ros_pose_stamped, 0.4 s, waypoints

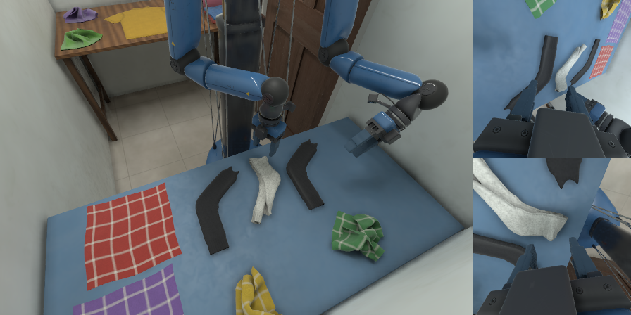R 294 -82 844, 0 0 -100, -91 -42 0, 58. L 452 128 913, -4 -67 -74, -4 -74 67, 51. Base. Camera 718 -380 1444, -55 25 -79, 39 92 2
right_pose: {position: {x: 0.2938, y: -0.0822, z: 0.8437}, orientation: {x: -0.843, y: 0.537, z: -0.001, w: 0.001}}
right_gripper: {position: 0.0584}
left_pose: {position: {x: 0.4517, y: 0.1278, z: 0.9126}, orientation: {x: 0.932, y: -0.025, z: -0.011, w: 0.361}}
left_gripper: {position: 0.0511}
base: {forward: 0.0000, left: 0.0000, turn_left: 0.000}

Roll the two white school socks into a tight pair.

right_pose: {position: {x: 0.2939, y: -0.0832, z: 0.8475}, orientation: {x: -0.850, y: 0.527, z: -0.001, w: 0.001}}
left_pose: {position: {x: 0.4520, y: 0.1280, z: 0.9127}, orientation: {x: 0.933, y: -0.025, z: -0.010, w: 0.360}}
base: {forward: 0.0000, left: -0.0001, turn_left: -0.001}
